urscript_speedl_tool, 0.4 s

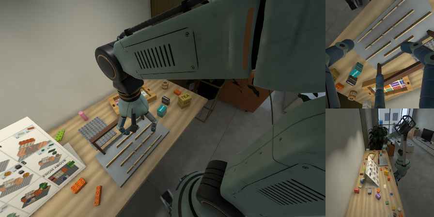R -91 370 245, 0 100 0, -95 0 32, 88, tips 0 -57 147, 42 25 147, -42 25 147. Base. Head -34 49. Camera 1529, 0 75 66, 100 0 0

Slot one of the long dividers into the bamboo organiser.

speedl(in_tool([0.050, -0.044, 0.213, -0.02, -0.01, 0.76]), a=5)
rq_move(157)
set_thumb([0.000, 0.034, 0.000])
set_index([-0.030, -0.018, 0.000])
set_middle([0.030, -0.017, 0.000])
set_base([0.000, 0.000, 0.000])
set_head([0.00, 0.00])
